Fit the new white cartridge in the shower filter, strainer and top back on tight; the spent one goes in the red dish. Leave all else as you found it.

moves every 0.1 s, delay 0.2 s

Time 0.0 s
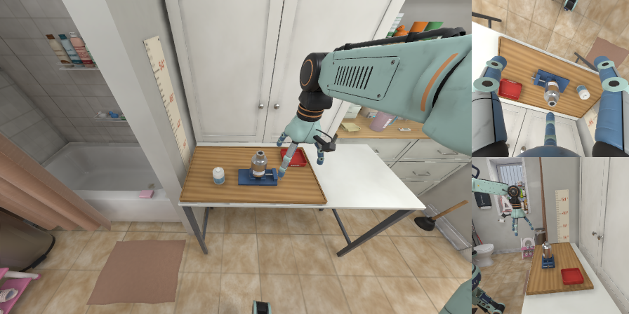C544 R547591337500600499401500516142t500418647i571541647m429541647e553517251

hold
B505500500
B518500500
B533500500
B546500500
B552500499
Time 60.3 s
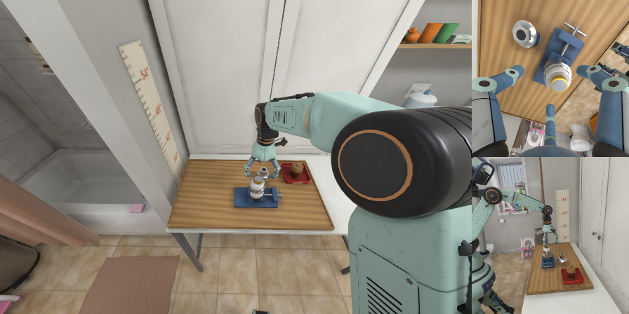C544 R527625357500600500490500401094t500445647i547527646m452528647e545532277

R514528533501504500500
R510535524501503500500
R506531514
R502522505
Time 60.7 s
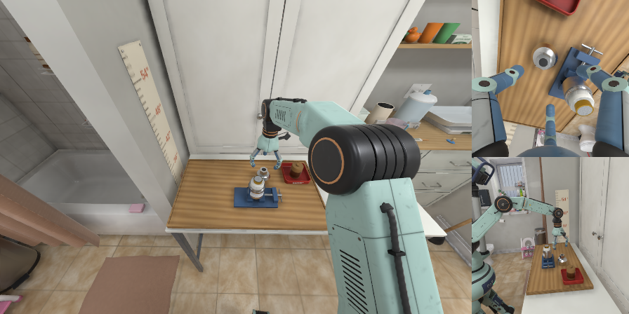C544 R534632374500600499483499401094t500445647i547527646m452528647e546546291

R500511501
R500504500
hold
hold
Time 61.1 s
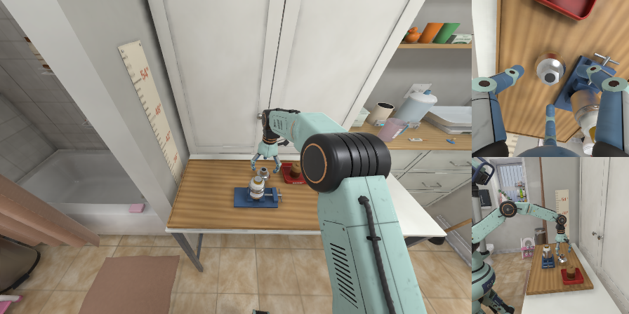C544 R536642377500600500482500402094t500445647i547527646m452528647e546552295

R500510500t500506500i495497500m504497500
R500522500
R500536501m504498500
R500545501t500505500i496497500m505498500
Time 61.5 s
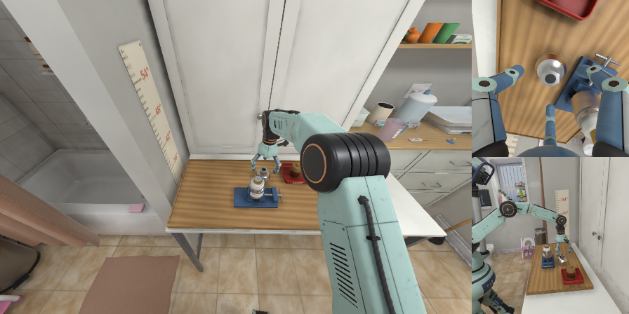C544 R536643378500600501482501402094t500445647i547527646m452528647e546552295

R500540500t500505500i496497500m505498500
R500526500t500505500i496498500m504498500
R500514500t500505500i496498500m504497500
Rt500505500i496498500m504497500
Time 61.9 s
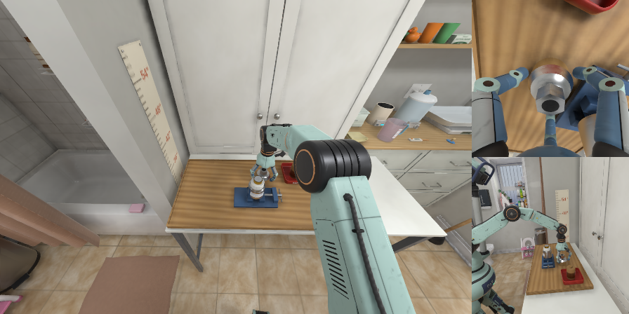C544 R536660377500600500482500402079t500453647i541523646m458524647e546559299

Rt500499500i499500500m500499500
Rt500510498i487492497m513492497
Rt500521495i474485492m526485492
Rt500530490i465480485m536480485
R500499500t500529491m535480486
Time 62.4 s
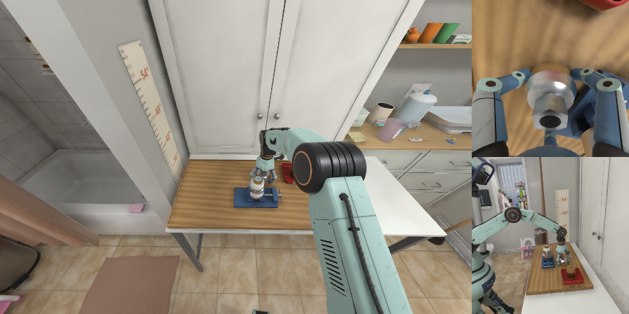C544 R536664378500600500482500402071t500457646i538522646m461522646e545561301

R500496500t500528491i466481486
R500490500
R500479500
R500468499
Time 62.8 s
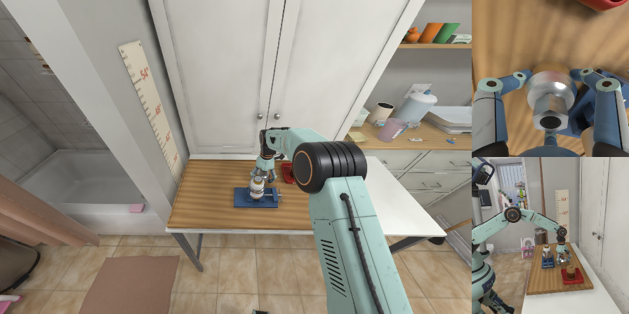C544 R536664378500600500482500402069t500458646i537521646m462523646e546561300

R500459499
R500454498
R498453494499499500500
R495453490499498500500
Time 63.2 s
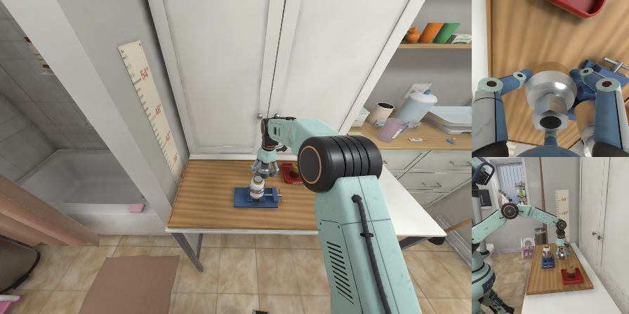C544 R536648377500600501482501402069t500458646i537521646m462523646e546555297

R492457483500496500500
R490462475500495500500
R487469468499494500500
R484476462499493500500
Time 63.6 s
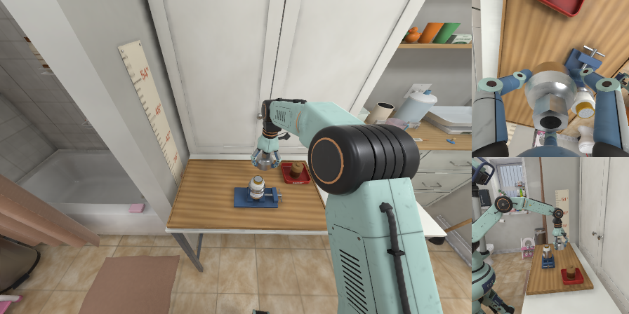C544 R534629372500600501486501401069t500458646i537521646m462523646e546544289

R483489460499492500500
R484498461499492500500
R488506471499494500500
R493509483
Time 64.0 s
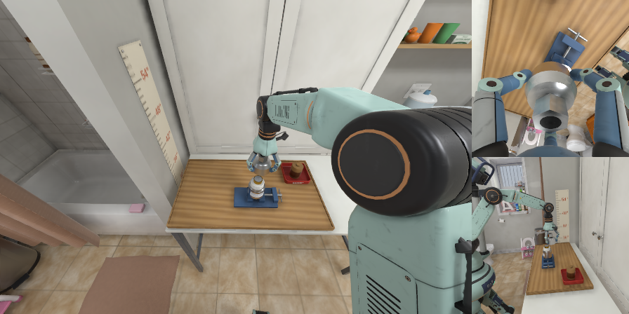C544 R527621355500600501497501400069t500458646i537522646m462523646e545531276

R497507493499499500500
hold
Rm534478486
hold
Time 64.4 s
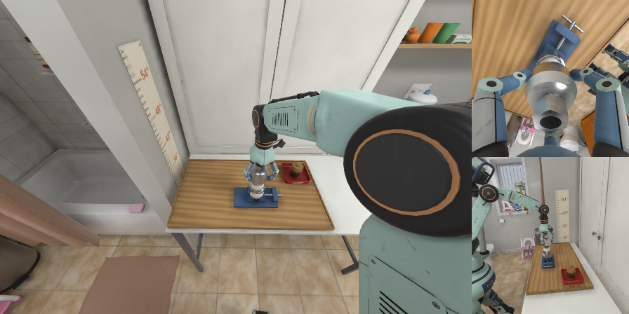C544 R524623349500600500501500400069t500458646i537522646m462523646e544527270

R500501501
R500506501
R500513501
R501519501
R501522500
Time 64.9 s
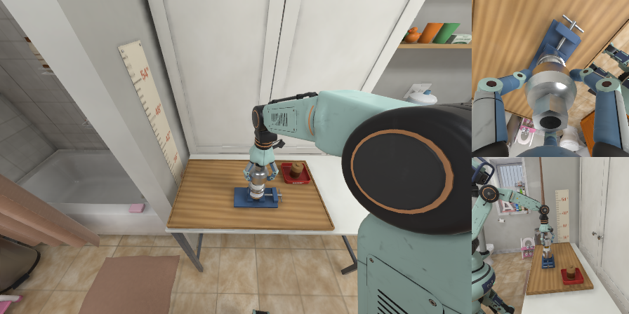C544 R524624349500600500501500400069t500458646i536522646m462522646e544528271

R500520500
R500516500501500500500
R500512499
R500509499
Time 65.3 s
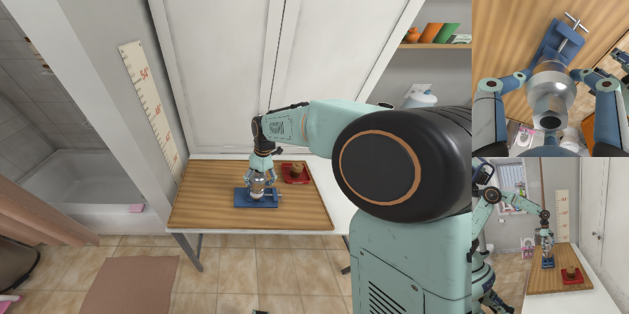C544 R524633349500600500501500400069t500458646i536522646m462522646e544530274

hold
R500501500
hold
hold
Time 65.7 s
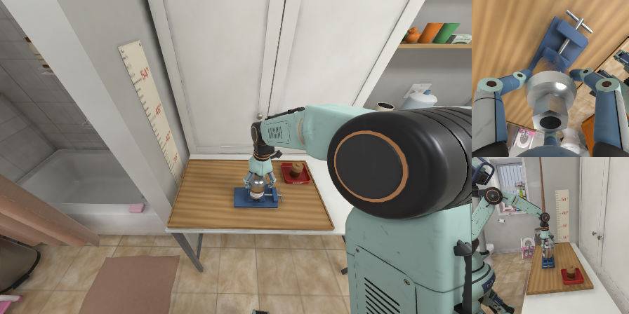C544 R524637349500600500501500400069t500458646i536522646m462522646e543531275

R500501500500507500500
R500501500500516500500
R500501500500533500500
R500501500500549500500
R499501500500557500500
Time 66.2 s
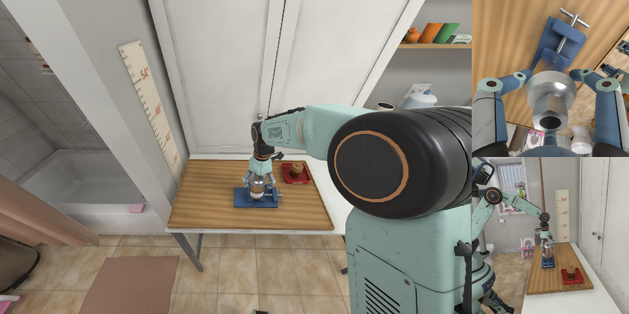C544 R524637349500600500484501401069t500458646i537521646m462522646e543531275

R499501500499559501500i467480486m534479486
R499501500500559501500
R499501501500558500500
R499501501500558501500
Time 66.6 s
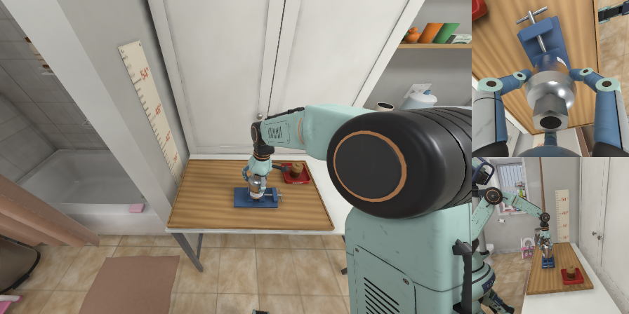C544 R524637349500600500416500446069t500458646i537521646m463522646e543531275

R499501501500558501500
R499501501500559501500
R499501501500558501500
R500501501500558501500
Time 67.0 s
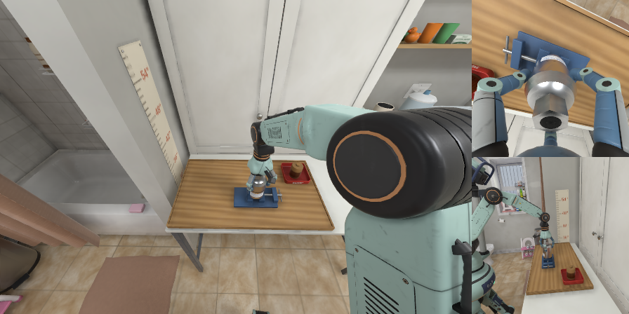C544 R524637349501600500405501530069t500458646i537521646m463522646e543531276

R500501501500559501500
R500501502500558501500
R500501502500559501500m532478486
R500501501501558501500
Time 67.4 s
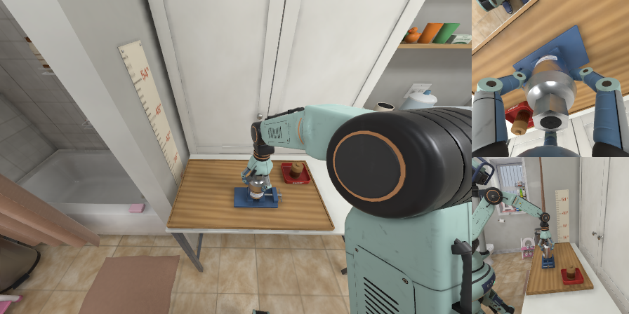C544 R524637349500600499462501592069t500458646i537521646m463522646e543531276

R500501501501558500500
R501501501500558501500
R501501501500558501500
R501501501501559500500
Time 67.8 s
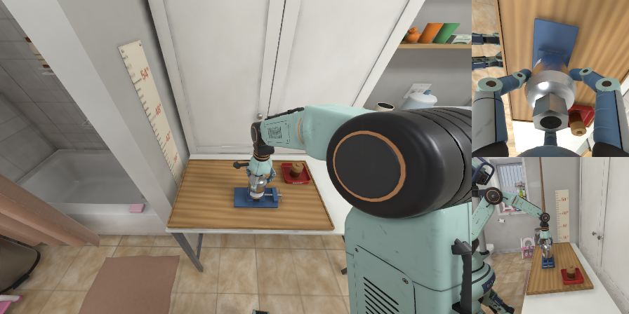C544 R524637349500600499546500589069t500458646i537521646m463522646e543531276

R501501501501558500500
R501501501500558500500
R501501500500559500500
R501501500501558500500
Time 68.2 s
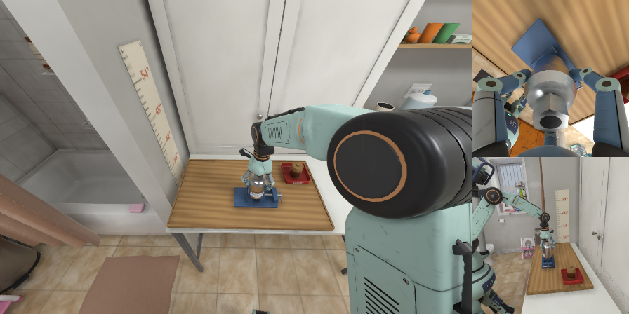C544 R524637349500600500598500521069t500458646i537521646m463522646e543531275

R501501500501558500500
R500501500500558500500
R500501500500555500500
R500501500500534500500
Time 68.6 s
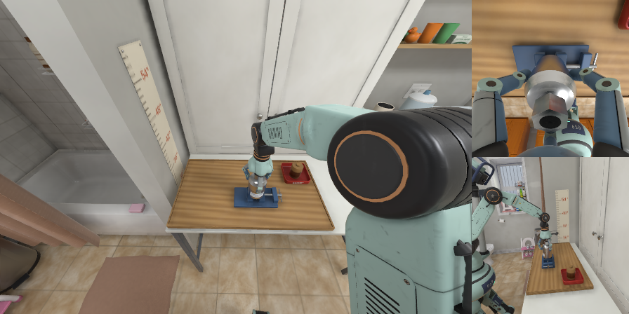C544 R524637349500600501579500439069t500458646i537521646m462522646e543531275

R500501500500511500500
R500501500500502500500
hold
R500500500
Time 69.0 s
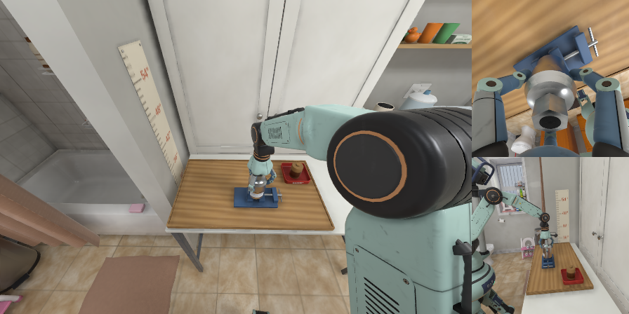C544 R524637349500600500548500412069t500458646i537521646m462522646e543531275

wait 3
Rt500524493i471484489m528481489
R500501500t500510498i487493497m512491497
R500501500500499500500t500499500i501500500m499500500
R500501500500495500500t500497500i502501500m498501500
R500501500500475499500t500496500i504502500m497502500
R500501500500454499500t500495500i505503500m496503500
R500500500500445500500t500495500i505503500
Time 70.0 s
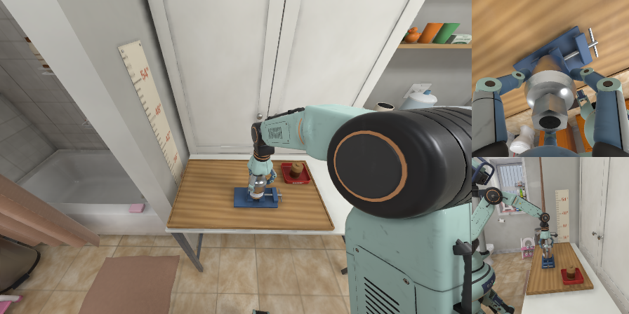C544 R524637349500600500551500414073t500456646i538522646m460523646e543531275

R500499500500442500500t500497500i503502500m498501500
R500499500500442500500i501501500
R500499500500442500500
R500499500500442500500
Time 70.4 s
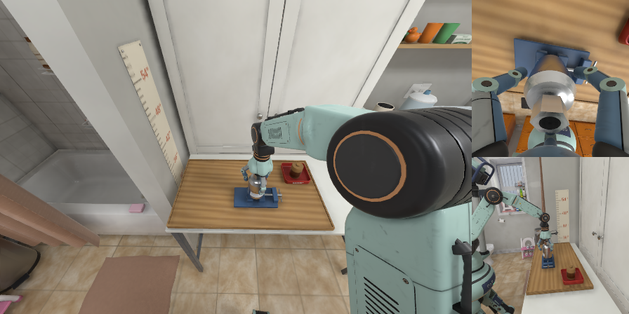C544 R524637349500600500597500474083t500450646i543525646m457525646e543531275

R500499500500442500500
R500500500500443500500
R500500500501443500500
R500500501501442500500
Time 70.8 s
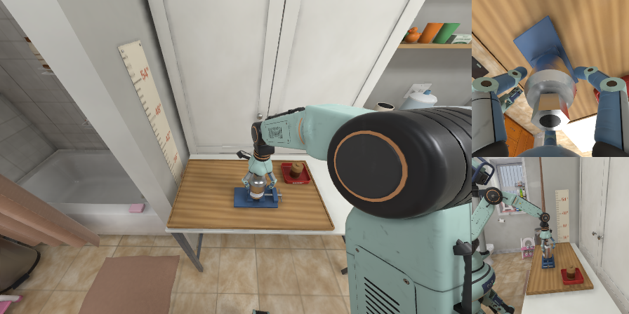C544 R524637349500600500581500559084t500450646i543525646m457525646e543531275

R500500500500442499500
R500500500500443499500
R500500500500442500500
R500500500500442500500
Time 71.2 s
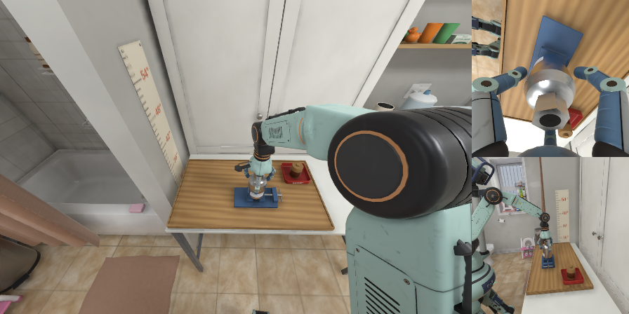C544 R524637349499600500519500598084t500450646i543525646m457525646e543531275

R500500500500442499500
R500500500500442499500
R500500500500443500500
R500500500500442500500
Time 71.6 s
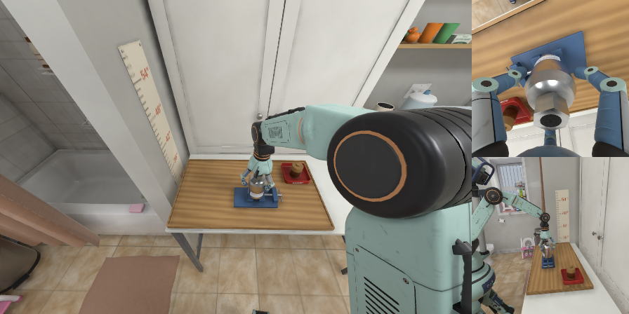C544 R524637349500600500428500569084t500450646i543525646m457525646e543531275

R500500500500446499500
R500500500500467499500
R500500500500488500500
hold
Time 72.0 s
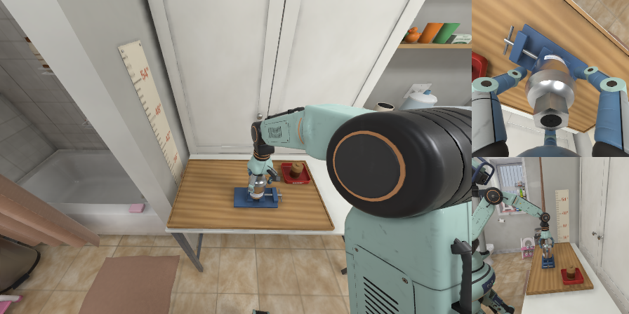C544 R524637349500600499400500491084t500450646i543525646m457525646e543531276

hold
R500500500500501500500t500506500i495497500m505497500
Rt500503500i497498500m503498500
R500500500500501500500t500512499i485491498m515492498
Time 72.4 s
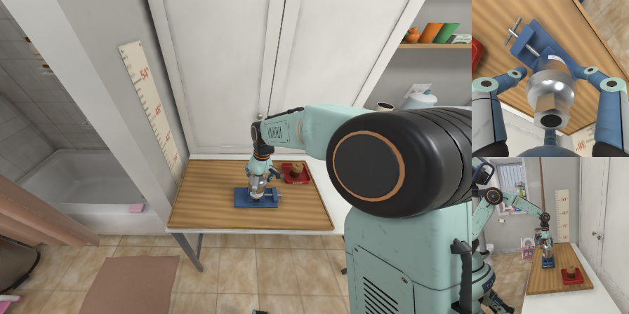C544 R524637349500600499402500480084t500450646i543525646m457525646e543531276

R500500500500505500500t500505500i496497500m504498500
R500500500500525500500t500501500i499499500m501500500
R500500500500546500500t500511498i485492497m514492497
R500501500500556500500t500522495i471485491m527483491
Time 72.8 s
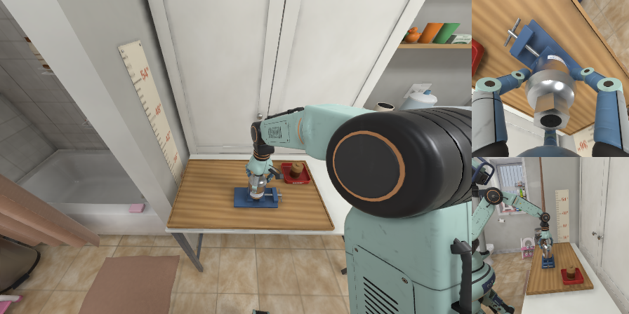C544 R524637349500600499401500484072t500456646i539522646m462522646e543531276

R500501500500558501500t500529491i464480485m535479485
R500500500500558501500m534480486
R500500500500558500500
R499500501500558500500
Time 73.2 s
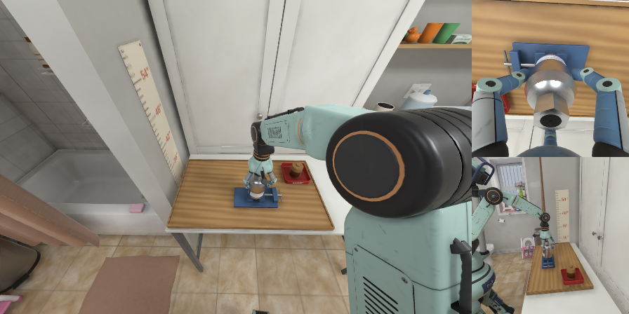C544 R524637349500600499418500557070t500457646i537522646m463521646e543531276

R499500501500558501500
R500500501500558501500
R500500501500558500500
R500500501500557500500
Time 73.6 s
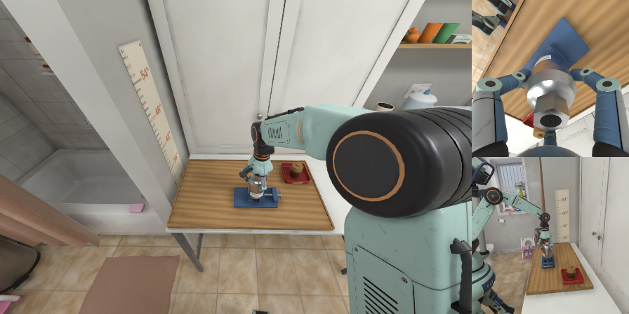C544 R524637349500600499492501600069t500457646i537522646m463521646e543531276

R500500501501558501500
R500500501501558501500
R500500501500558501500
R500500501500558500500
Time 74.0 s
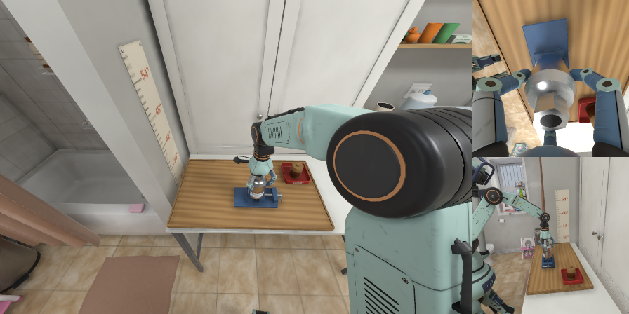C544 R524637349500600500563500577069t500457646i537522646m463521646e543531275

R500500501500558500500
R500500501500558501500
R500500501501557501500
R500500501501557500500
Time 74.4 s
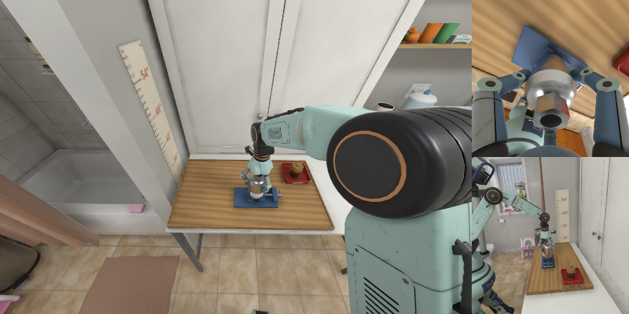C544 R524637349500600500600500499069t500457646i537522646m463521646e543531275

R500500501500554500500
R501500501500534500500
R501500500500512500500
hold
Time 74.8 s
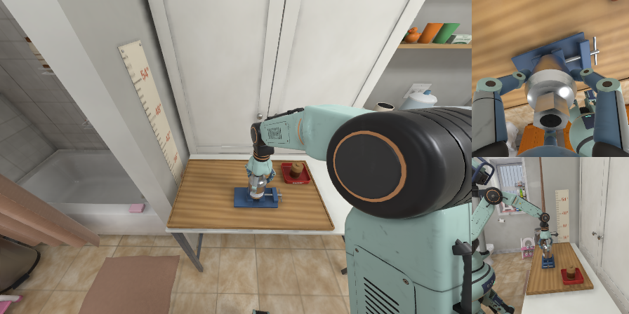C544 R524637349500600500557500418069t500457646i537522646m463521646e543531275

hold
Rt500521495i474484491m527486491
R500500501501499500500t500507499i491494499m510495499
Rt500499500i501500500m499500500
R501500500500495500500t500497500i503501500m498501500
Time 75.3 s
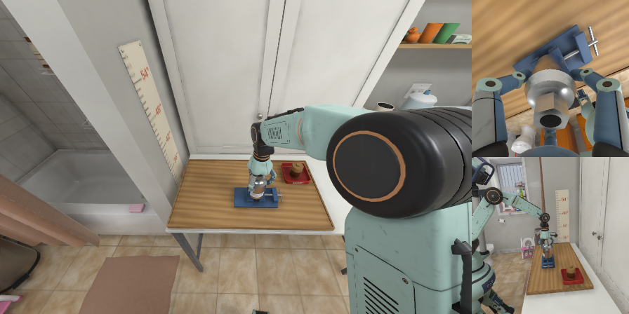C544 R524637349500600500548500412070t500457646i537522646m463521646e543531275

R501500500500474500500t500495500i504502500m496502500
R500500500500453500500t500495500i505502500m496503500
R500500500501444500500m496503500
R500500500501442500500i502501500m498502500
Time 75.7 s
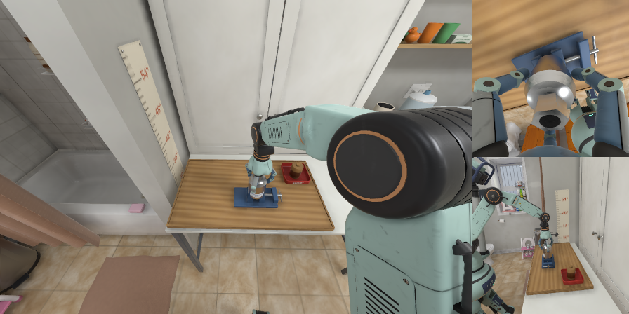C544 R524637349500600500562500422076t500454646i540524646m460522646e543531275

R500500500500442499500m500501500
R500500500500443499500
R500500500500443500500
R500500500500442500500
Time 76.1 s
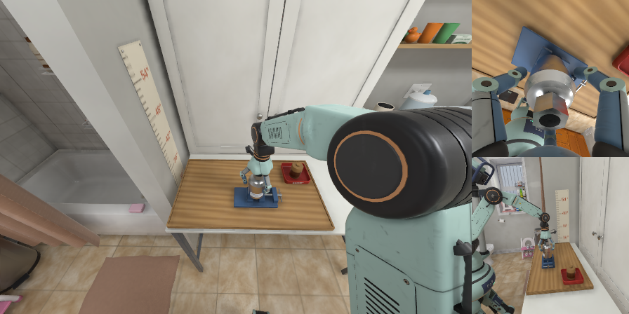C544 R524637349500600500600500508083t500450646i543525646m457525646e543531275

R500500500500442500500
R500500500500442500500
R500500500500442499500
R500500500500442499500
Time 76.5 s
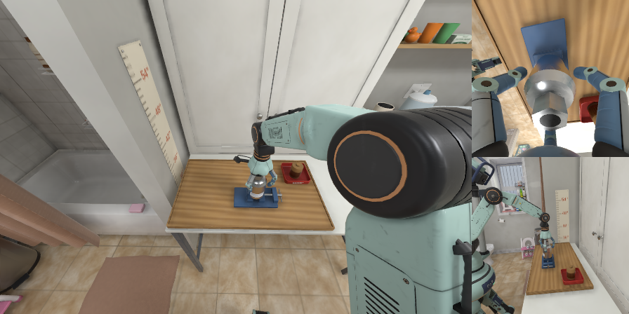C544 R524637349499600500558500582083t500450646i543525646m457525646e543531275

R500500500500443500500
R500500500500443500500
R500500500500442500500
R500500500500442500500
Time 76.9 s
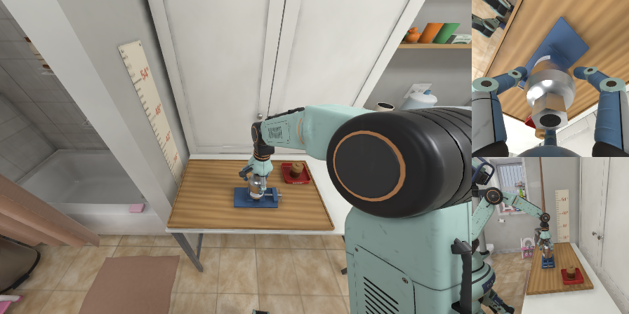C544 R524637349500600500484500599083t500450646i543525646m457525646e543531276

R500500501500442499500
R500500500501442499500
R500501500500443500500
R500500500500442500500
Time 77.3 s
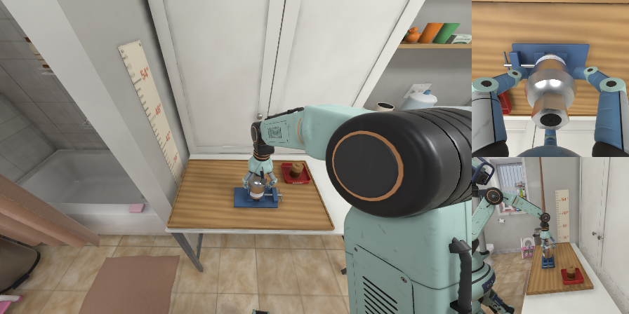C544 R524637349500600499409501541083t500450646i543525646m457525646e543532276

R500500500500442500500
R500500500500446499500
R500500500500467499500
R499500500500489500500
